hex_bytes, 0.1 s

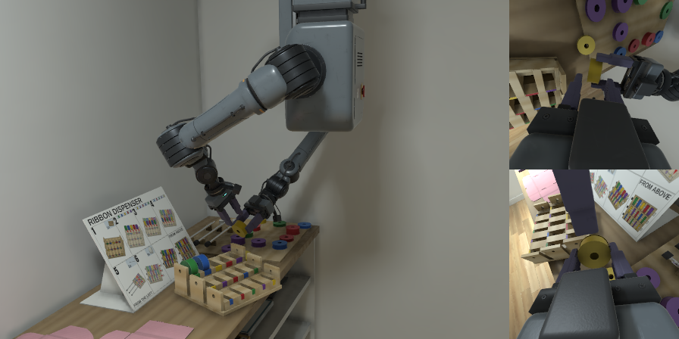R -56 541 1682, -61 53 -59, -69 0 72, 56. L -85 496 1654, 38 85 36, 61 -52 59, 44. Base. Camera 677, -1 20 98, 100 3 0

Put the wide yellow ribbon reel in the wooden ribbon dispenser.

8008008008008008008107FE7FC876800800800891800800800
